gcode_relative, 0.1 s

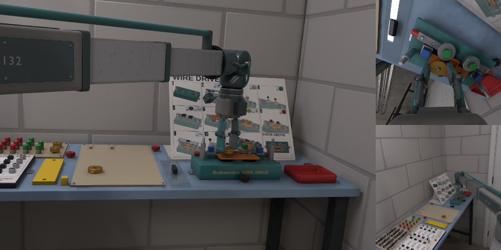R 587 -629 83, 0 0 -100, 50 -87 0, 37. Base. Camera -416 -306 331, 96 -20 -19, -19 -98 6

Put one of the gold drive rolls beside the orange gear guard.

G91 G1 X0.0 Y0.0 Z-2.4 A0.0 B0.0 C0.0 S31.6
